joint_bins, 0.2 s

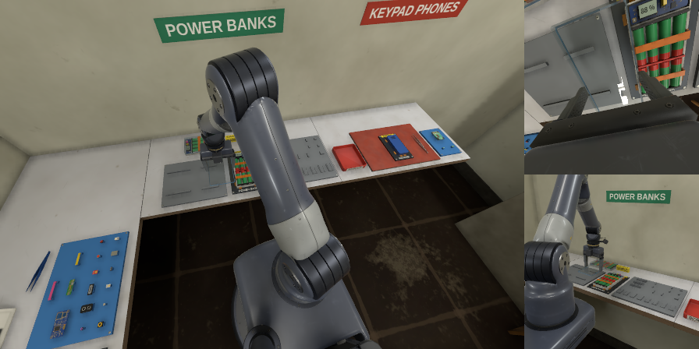R joints -16 49 84 3 47 20, 525 142 860, 0 4 -100, -11 -99 -4, 95. Torso joints 512. Base. Camera 9 132 1525, 53 -17 -83, -31 -95 0

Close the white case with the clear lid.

152 123 139 132 124 101 199 128 128 128 128
